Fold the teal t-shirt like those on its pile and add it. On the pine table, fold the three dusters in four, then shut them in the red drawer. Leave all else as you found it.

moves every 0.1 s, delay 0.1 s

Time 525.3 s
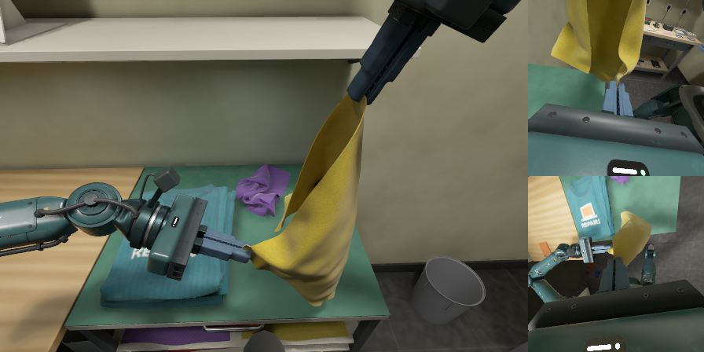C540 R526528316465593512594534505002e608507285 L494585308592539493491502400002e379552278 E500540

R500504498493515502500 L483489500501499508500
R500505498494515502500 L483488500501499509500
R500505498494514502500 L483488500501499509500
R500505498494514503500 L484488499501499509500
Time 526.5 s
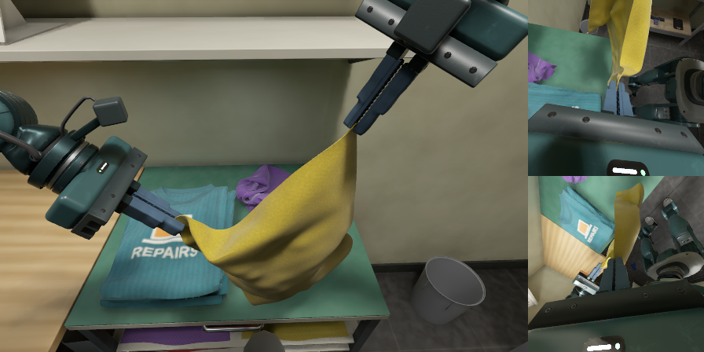C540 R526535313459591504570534437002e612508282 L472568308567574499496502400002e373534267 E500540

R499509496492513503500 L485486500499499510500
R499509496492513503500 L486486500499499510500
R499509497492513503500 L486485500500499510500
R499510497492514503500 L485485500500499510500
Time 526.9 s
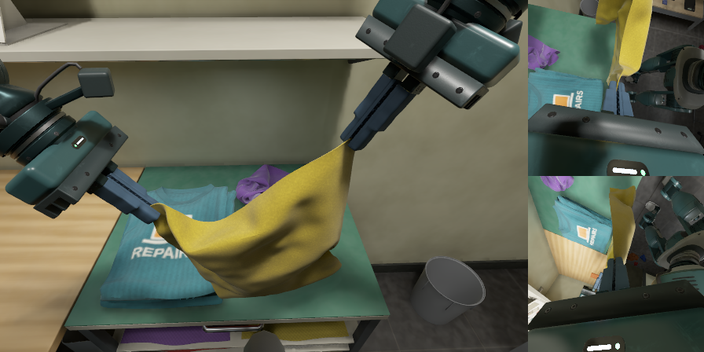C540 R525539311455590501554528421002e614510280 L465562308555583499497501400002e373529267 E500540

R499510497492514503500 L486485499500499510500
R499510497492513503500 L487484499500499510500
R500510496492513503500 L487484500500499510500
R499511496492513503500 L486485500499499510500
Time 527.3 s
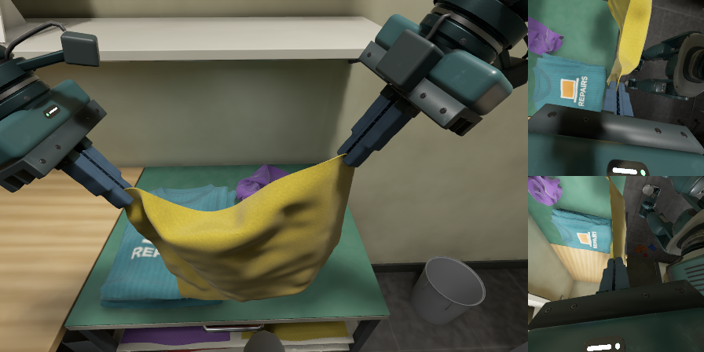C540 R525543310451587500535519408002e616512279 L459555307542591500499501400002e374525268 E500540

R499512497492514503500 L487484499499500510500
R499511497492513503500 L488484499500499509500
R500508497494509502500 L491489500500499507500
R500505498497506501500 L495493500500500505500
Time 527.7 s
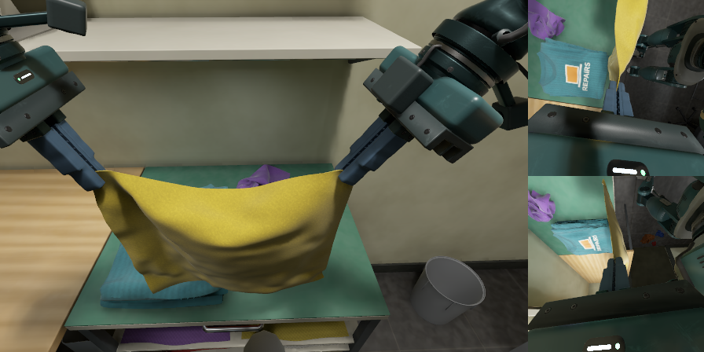C540 R524548308447585499516509402002e619515277 L453548307529596500500500400002e377520270 E500540

L498497500
hold
hold
hold
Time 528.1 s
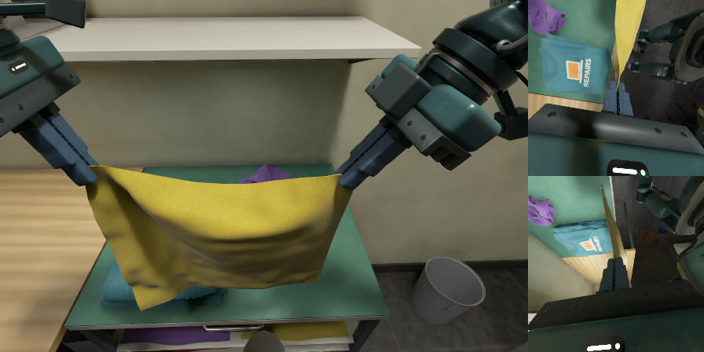C540 R524549308447585500512507401002e619515276 L452547307526597500500500400002e378519271 E500540

hold
hold
hold
hold
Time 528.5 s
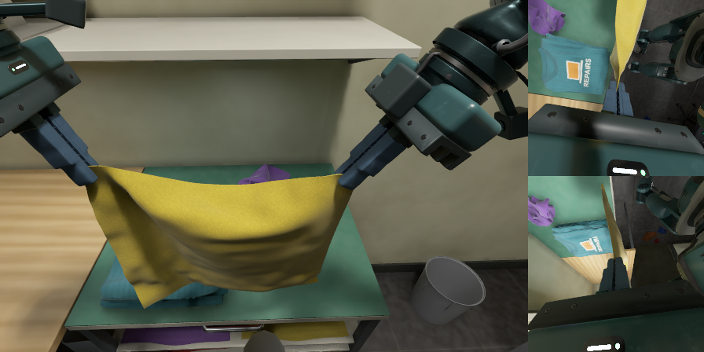C540 R524549308447585500512507401002e619515276 L452547307526597500500500400002e377519271 E500540

hold
hold
hold
hold
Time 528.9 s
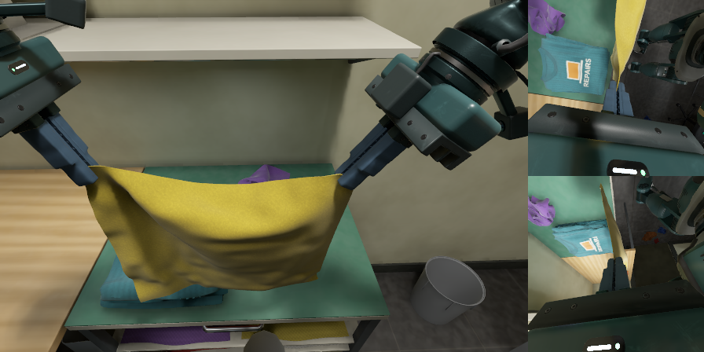C540 R524549308447585500512507401002e619515276 L452547307526597500500500400002e377519271 E500540

hold
hold
hold
hold
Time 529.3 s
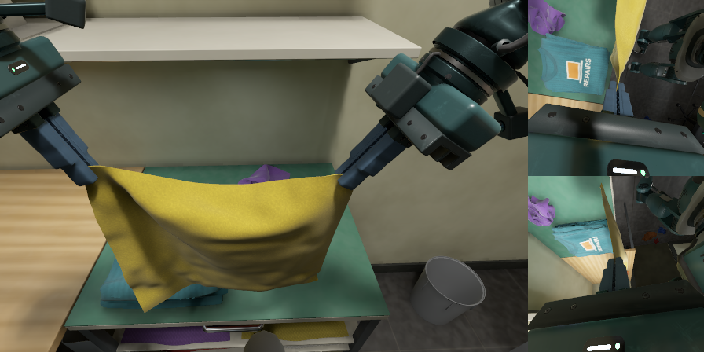C540 R524549308447585500512507401002e619515276 L452547307526597500500500400002e377519271 E500540

hold
hold
hold
hold
hold
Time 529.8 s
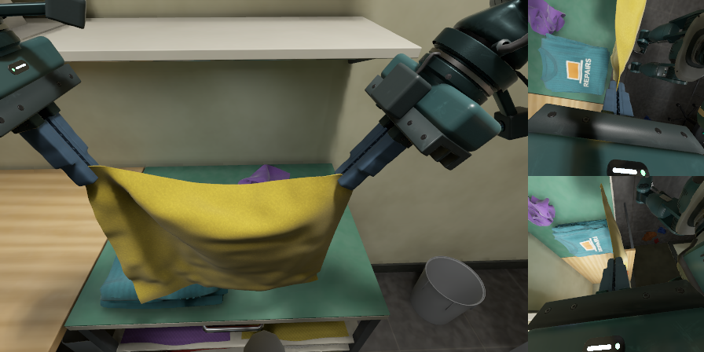C540 R524549308447585500512507401002e619515276 L452547307526597500500500400002e377519271 E500540

hold
hold
hold
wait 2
B499502500
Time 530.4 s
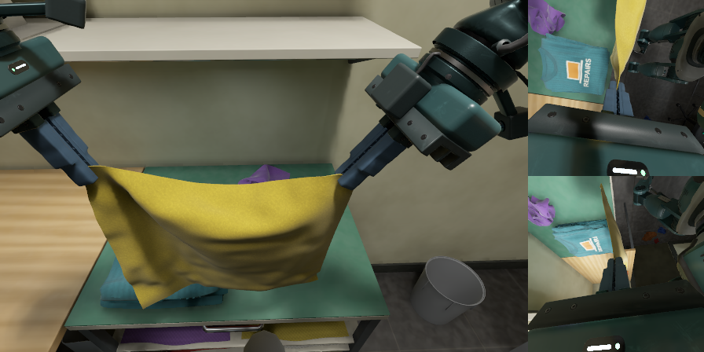C540 R524549308447585500512507401002e619515276 L452547307526597500500500400002e377519271 E500540

B497506500
B496510500
B494514500
R499500500 B493517500
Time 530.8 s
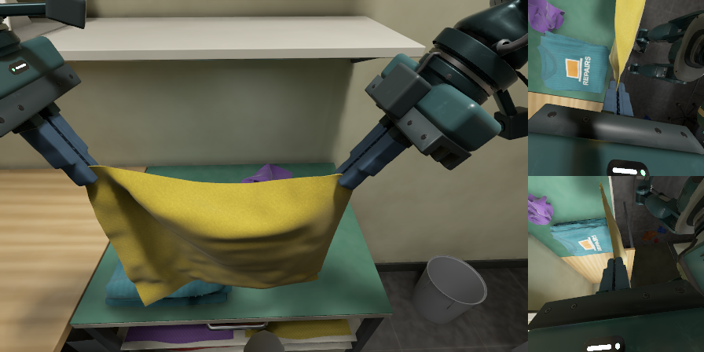C540 R524549308447585500512507401002e620515276 L452547307526597500500500400002e378519272 E500540

B491520500
B490523500
B489526500
B488529501
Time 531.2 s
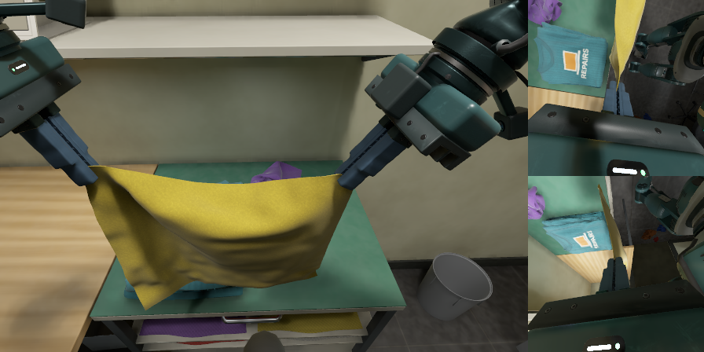C540 R524549308447585500512507401002e621515277 L452547307526597500500500400002e379519272 E500540

L499500500 B487531501
B486533500
B485535500
B484536500
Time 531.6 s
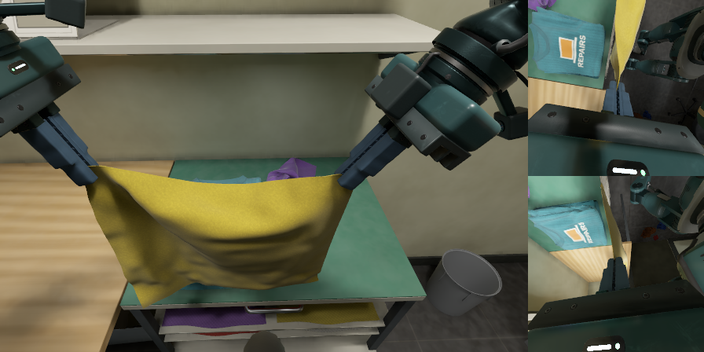C540 R524549308447585500512507401002e621515277 L452547307526597500500500400002e379519272 E500540

B484537500
B484537500
B484537501
B484537501
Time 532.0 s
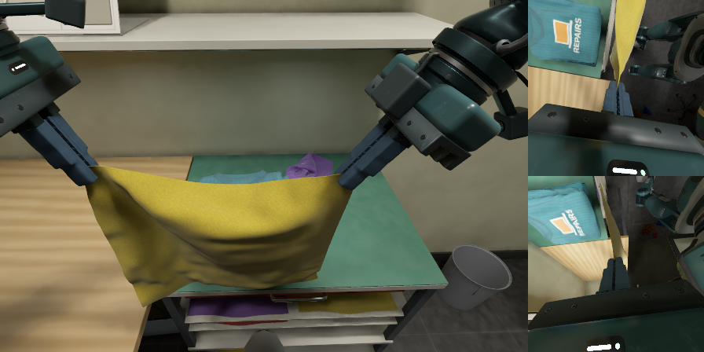C540 R524549308447585500512507401002e621515277 L452547307526597500500500400002e380519272 E500540

B484536500
B485536500
B485535500
B486532500
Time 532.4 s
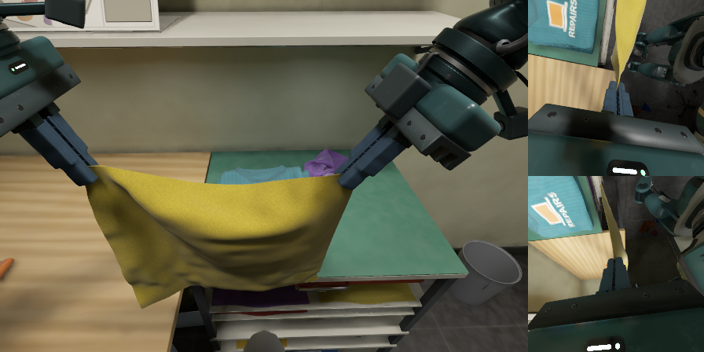C540 R524549308447585500512507401002e621515277 L452547307526597500500500400002e379519272 E500540

B487530500
B488528501
B489526501
B490523500
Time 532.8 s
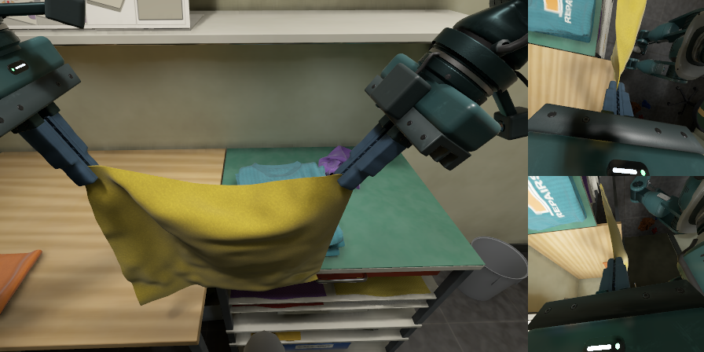C540 R524549308447585500512507401002e621515277 L452547307526597500500500400002e379519272 E500540

B492519500
B493516500
B495513500
B496509500
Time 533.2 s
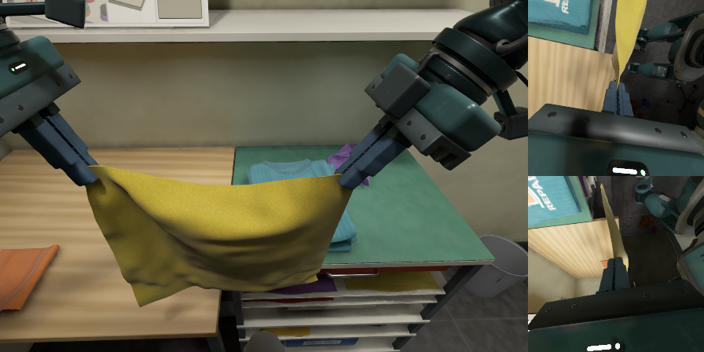C540 R524549308447585500512507401002e620515277 L452547307526597500500500400002e378519271 E500540

B498505500
hold
B500503500
B500508500
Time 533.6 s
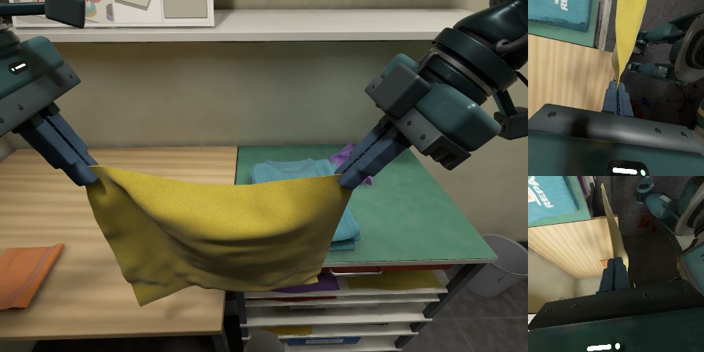C540 R524549308447585500512507401002e619515276 L452547307526597500500500400002e377519271 E500540

B500514500
B500518500
B500522500
B500526500
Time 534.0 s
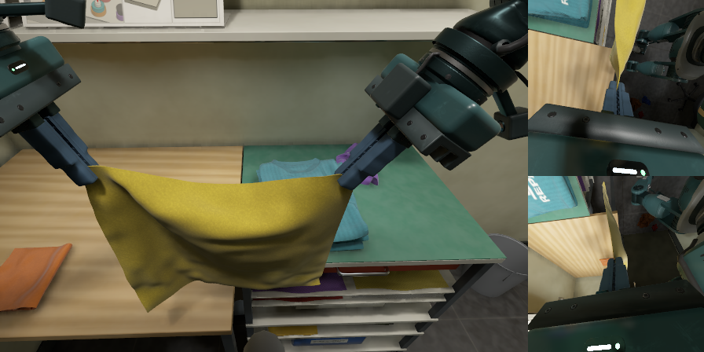C540 R524549308447585500512507401002e621515276 L452547307526597500500500400002e379519271 E500540

B500530500
B500532500
B500534500
B500535500
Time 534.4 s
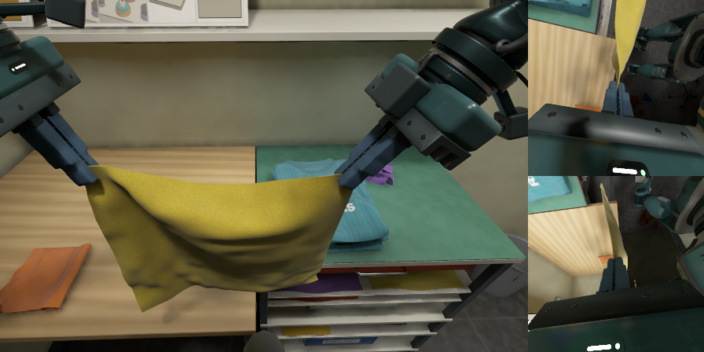C540 R524549308447585500512507401002e621515276 L452547307526597500500500400002e379519271 E500540

B500536500
B500536500
B500535500
B500533500
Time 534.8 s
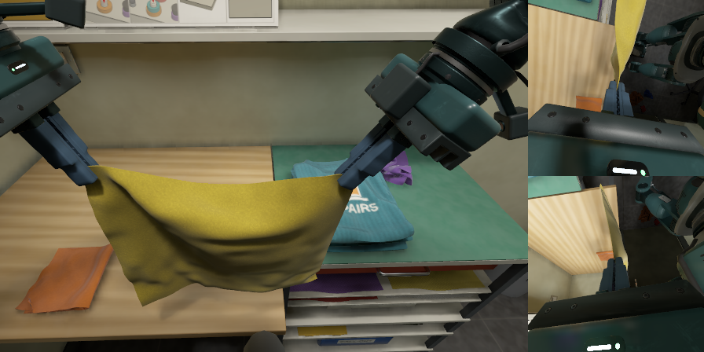C540 R524549308447585500512507401002e621515276 L452547307526597500500500400002e380519271 E500540

B500531500
B500528500
B500526500
B500522500
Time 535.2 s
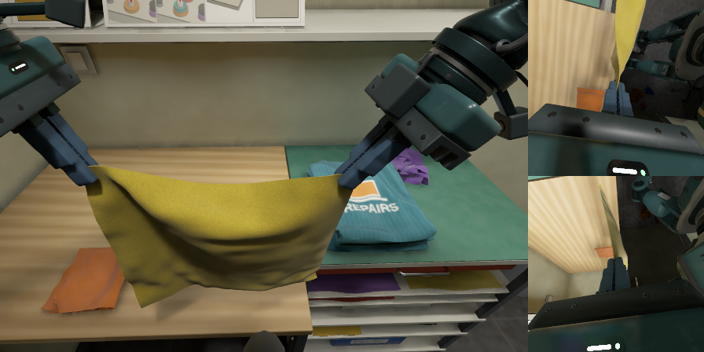C540 R524549308447585500512507401002e621515276 L452547307526597500500500400002e379519271 E500540

B500517500
B500512500
B500507500
hold
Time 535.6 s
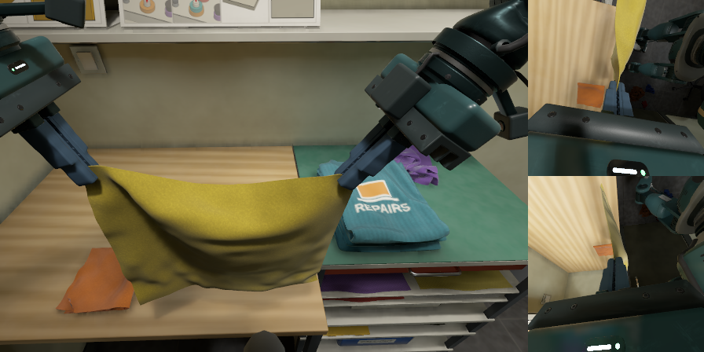C540 R524549308447585500512507401002e620515276 L452547307526597500500500400002e378519271 E500540

B503504500
B509510500
B516518500
B521524500
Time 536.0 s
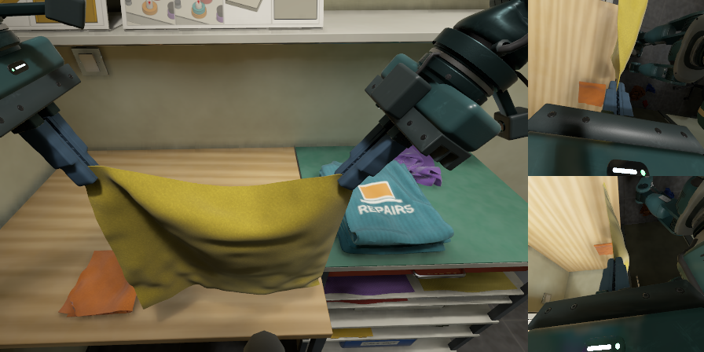C540 R524549308446584500512508401002e620515276 L452547307526597500500501400002e378519271 E500540

B525528500
B528531500
B530533500
B530533500
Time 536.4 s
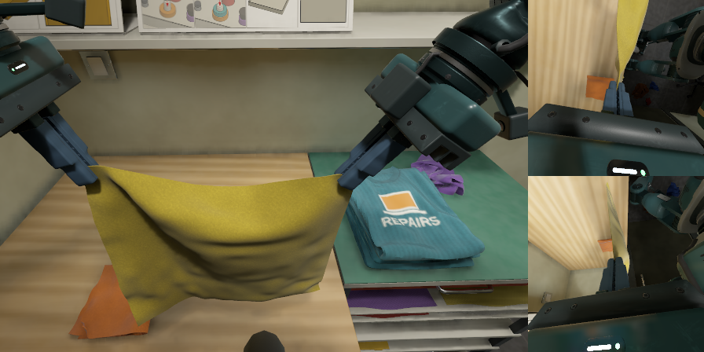C540 R524549308447585500512507401002e621515275 L452547307526597500500500400002e379519270 E500540

B528531500
B525528500
B521524499
B517518499
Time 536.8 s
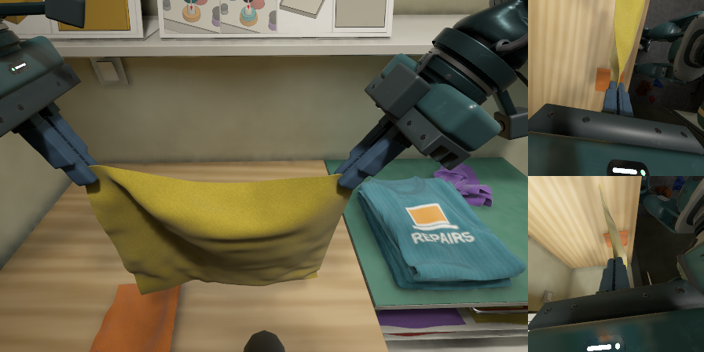C540 R524549308447585500512507401002e621515275 L452547307526597500500500400002e379519270 E500540

B511512500
B505505501
hold
hold
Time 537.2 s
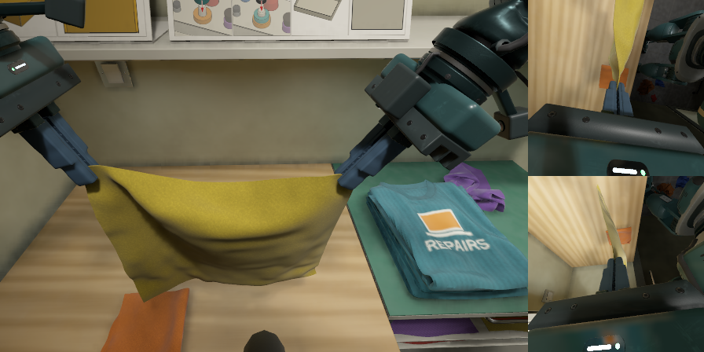C540 R524549308447585500512507401002e620515276 L452547307526597500500500400002e378519271 E500540

hold
hold
hold
hold
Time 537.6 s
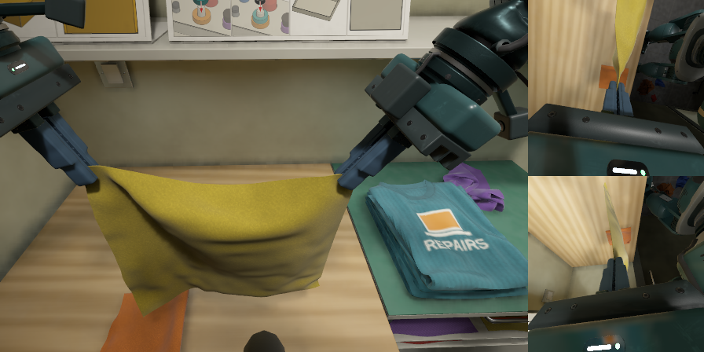C540 R524549308447585500512507401002e619515276 L452547307526597500500500400002e378519271 E500540

hold
hold
hold
hold
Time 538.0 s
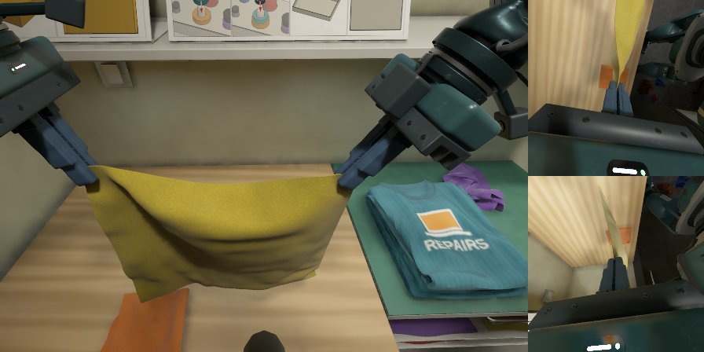C540 R524549308447585500512507401002e619515276 L452547307526597500500500400002e377519271 E500540

hold
hold
hold
hold
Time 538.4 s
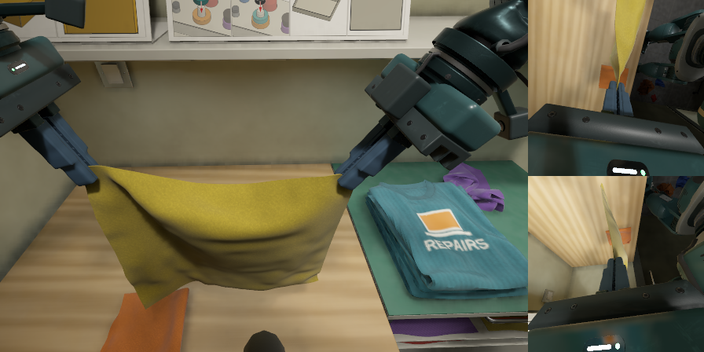C540 R524549308447585500512507401002e619515276 L452547307526597500500500400002e377519271 E500540

hold
hold
hold
hold
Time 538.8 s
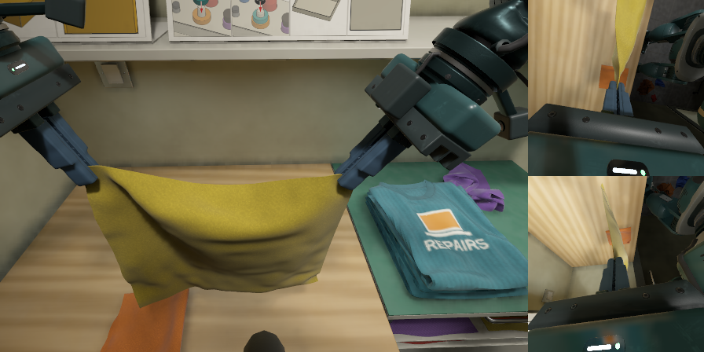C540 R524549308447585500512507401002e619515276 L452547307526597500500500400002e377519271 E500540

hold
hold
hold
hold
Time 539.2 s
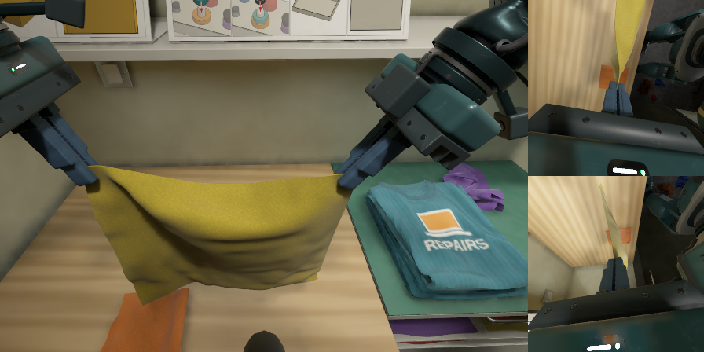C540 R524549308447585500512507401002e619515276 L452547307526597500500500400002e377519271 E500540

hold
hold
hold
hold
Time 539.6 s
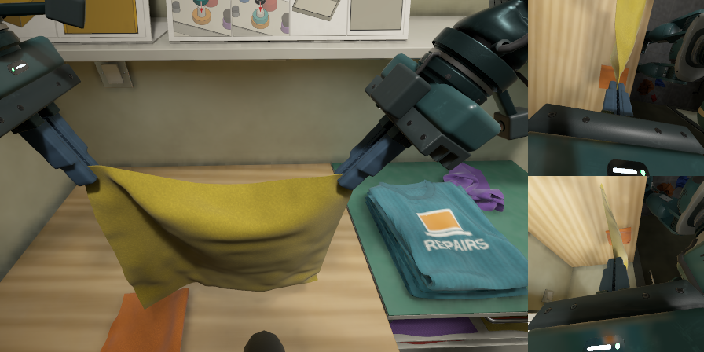C540 R524549308447585500512507401002e619515276 L452547307526597500500500400002e377519271 E500540

hold
hold
hold
hold
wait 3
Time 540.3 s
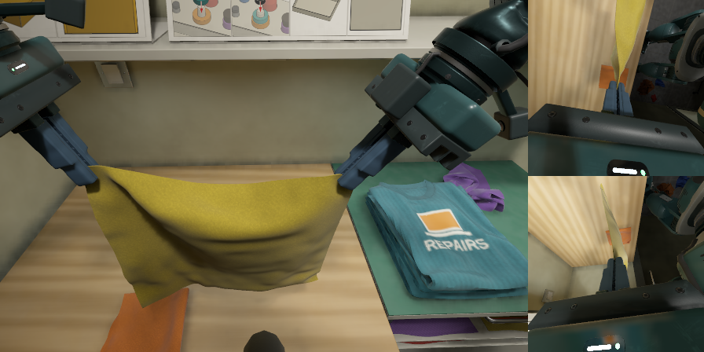C540 R524549308447585500512507401002e619515276 L452547307526597500500500400002e377519271 E500540

hold
R504503498 L504503498
R509507496 L508508495
R517513493499501500500 L516514492
R523518491499502500500 L522519491
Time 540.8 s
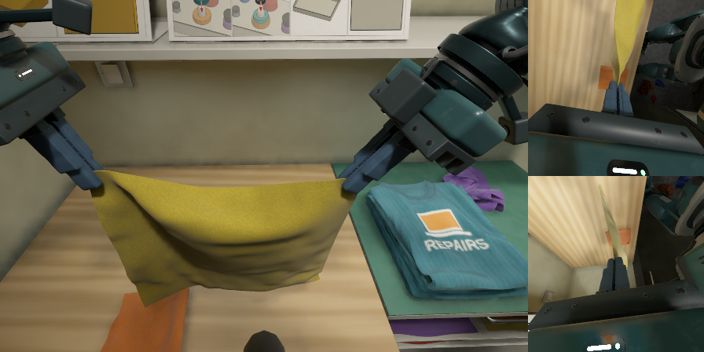C540 R526551307447585500512507401002e621517275 L454549306526597500500500400002e378519272 E500540

R525520491499502500500 L524522491
R524519493498502500500 L522521492
R521519495498502500500 L520520494499499499500
R519519496499502500500 L518520496
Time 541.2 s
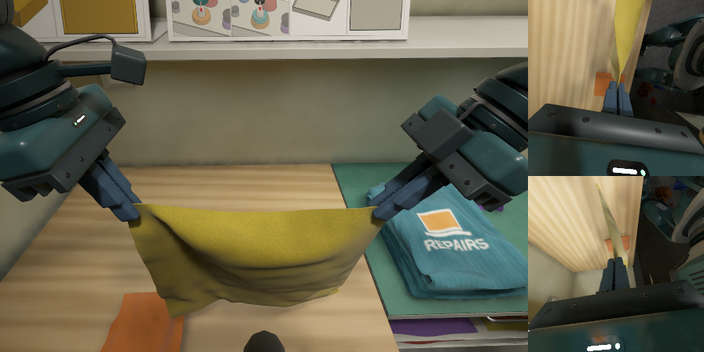C540 R536559303446584500509506401002e628525265 L464558302525597500500500400002e381519277 E500540

R517518497499502500500 L515519497
R514518498499502500500 L513518498e507499509
R510518499499502500500 L510518499
R508517500499502500500 L507517500500499500500
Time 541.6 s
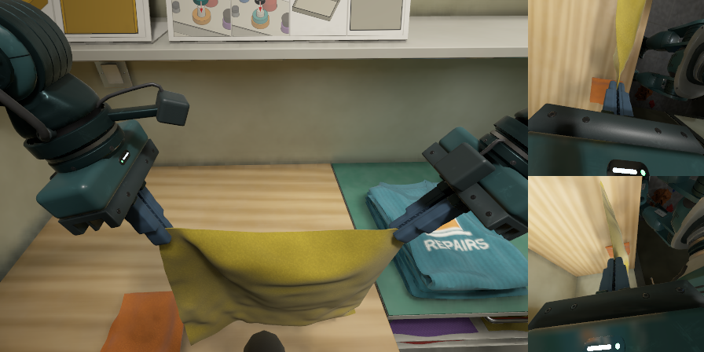C540 R544567302446584500506504400002e632531257 L471566301526597500501499400002e384519282 E500540

R504516502 L503517502
R501516505500501500500 L501516505501500500500
R500515512501501500500 L500516511502500500500
R501515519502500500500 L500515518502500500500
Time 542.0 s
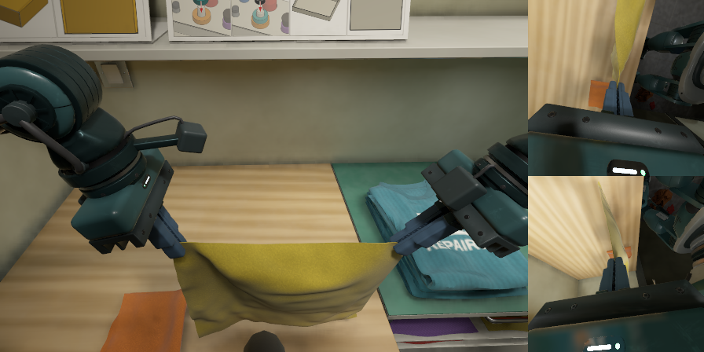C540 R546574303446584500504503400002e633533255 L473574302526597500501500400002e386521285 E500540

R500515524502500500500 L500514524502500500500
R500514527502501500500 L500514528502500500500
R500514527502500500500e494495516 L500513528502500500500
R500513527503500500500e493496517 L500513527502500500500e506503507
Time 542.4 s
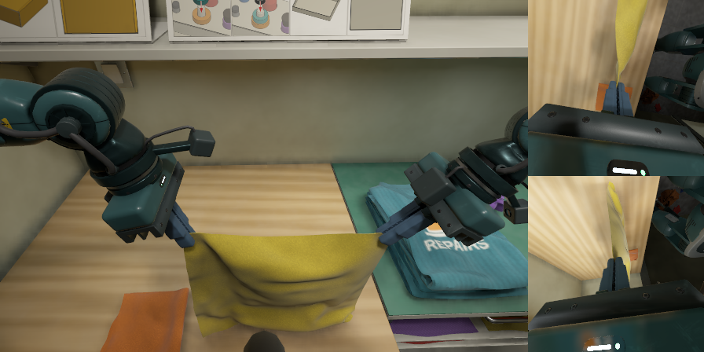C540 R546581313446584503504506400002e631534261 L473580312526597503501503400002e387525288 E500540

R500512526503501500500 L499513525503499500500
R500513524503500500500 L500512524503499500500
R500512524503500500500 L500512524503500500500
R500511524503501500500 L500511524503500500500
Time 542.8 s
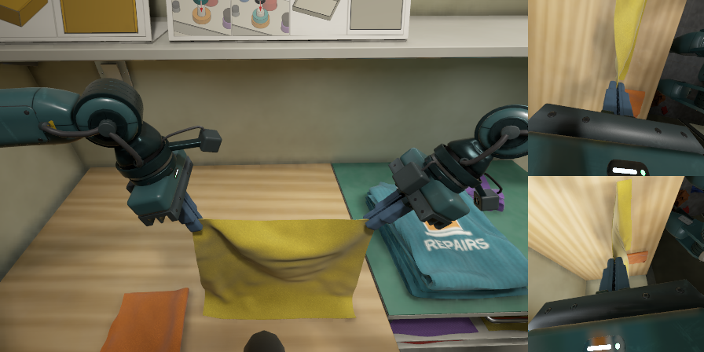C540 R546587324445584506504509401002e628533269 L473586323526596506501506400002e390527291 E500540

R499511523 L499511523503500500500
R499511523502500499500 L499511524503500500500
R499511524503500499500 L500511524
R500511524503500500500 L500511524503499500500
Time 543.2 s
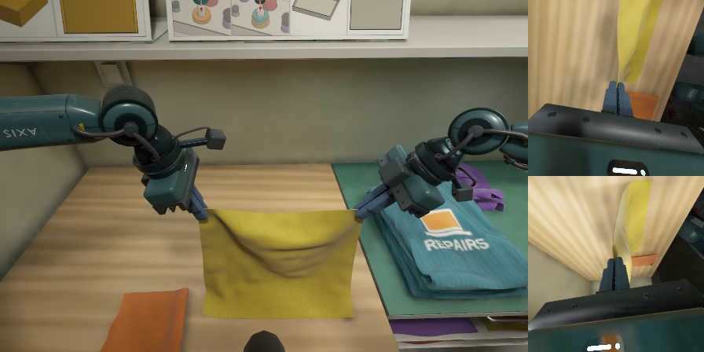C540 R546592335446584508504512401002e624534276 L473591334526596510501510400002e393530294 E500540

R500511523503500500500 L499512523
R499512523503500500500 L499512523503500500500
R499513523503501500500 L499513523504500500500e507503506
R499513523504501500500 L500513523504500500500
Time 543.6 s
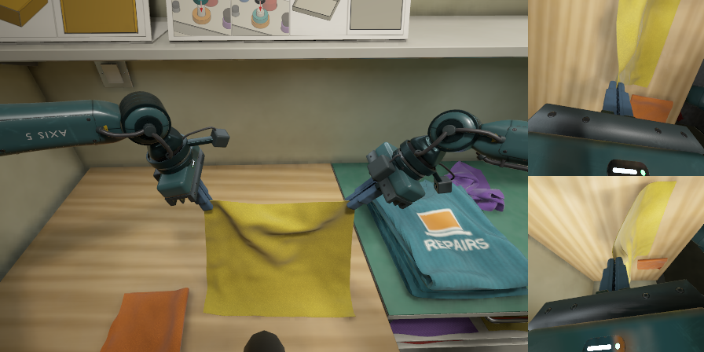C540 R546597345446583511505516401002e620536282 L472597344525596513501513401002e396533297 E500540

R500513523504500500500 L500512522504500499500
R500513522504500500500 L499513522503500499500
R499514522504500500500 L499514523503500500500
R499514523504500500500e488505513 L500514523504500500500
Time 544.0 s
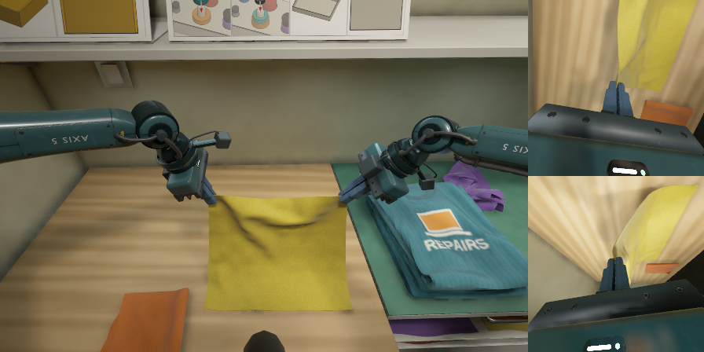C540 R545603355446583516504522402002e616540287 L472603354526595518501518402002e399536300 E500540

R499513523503501500500 L500514522504500500500
R499513522503501500500 L499514522504499500500
R499515522504500500500 L499514522504500500500
R500514521504500500500 L499514521503500500500
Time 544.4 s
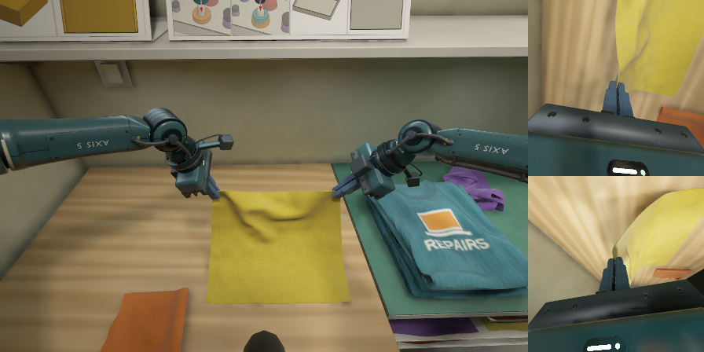C540 R545609365446582520504526404002e610543293 L472609364526594523501523403002e404540303 E500540

R500510516 L500510516503500500500
R500506509502500500500 L500506509
R500502504 L500502504
L500501501
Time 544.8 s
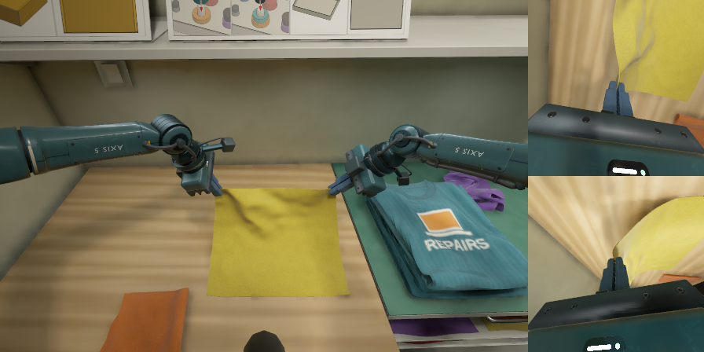C540 R545614372446581523504530405002e606547296 L472614371526593526501527404002e407543305 E500540

hold
hold
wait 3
R501500500
hold
